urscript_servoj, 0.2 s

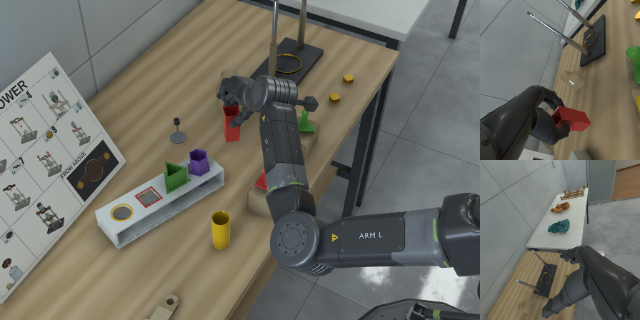R joints 11 134 29 136 -87 80 -9, 382 -304 1201, 76 16 -62, 3 -98 -22, 96, tips 15 -12 123, 21 106 124, 4 106 125, -13 107 122, -28 104 102. L joints 59 11 -55 82 28 -60 0, 623 -29 879, 41 10 -91, -61 77 -19, 30, tips 15 -24 124, 23 -68 125, 6 -68 125, -10 -40 57, -21 -41 51. Torso joints 262. Base. Camera 100 854 1800, 34 -60 -72, -87 -50 1
servoj([0.1912, 2.3460, 0.5019, 2.3773, -1.5162, 1.3975, -0.1580]) # right
rq_move(0) # right
set_thumb([0.015, -0.012, 0.123]) # right
set_index([0.021, 0.106, 0.124]) # right
set_middle([0.004, 0.106, 0.125]) # right
set_ring([-0.013, 0.107, 0.122]) # right
set_little([-0.028, 0.104, 0.102]) # right
servoj([1.0361, 0.1928, -0.9655, 1.4245, 0.4879, -1.0390, -0.0037]) # left
rq_move(176) # left
set_thumb([0.015, -0.024, 0.124]) # left
set_index([0.023, -0.068, 0.125]) # left
set_middle([0.006, -0.068, 0.125]) # left
set_ring([-0.010, -0.040, 0.057]) # left
set_little([-0.021, -0.041, 0.051]) # left
set_torso([0.262])
set_base([0.000, 0.000, 0.0000])

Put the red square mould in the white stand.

servoj([1.0448, 0.2057, -0.9674, 1.4404, 0.4920, -1.0451, 0.0126]) # left
rq_move(216) # left
set_thumb([0.015, -0.040, 0.120]) # left
set_index([0.022, -0.061, 0.123]) # left
set_middle([0.006, -0.061, 0.122]) # left
set_ring([-0.010, -0.042, 0.056]) # left
set_little([-0.021, -0.042, 0.050]) # left
set_base([0.000, 0.000, 0.0001])
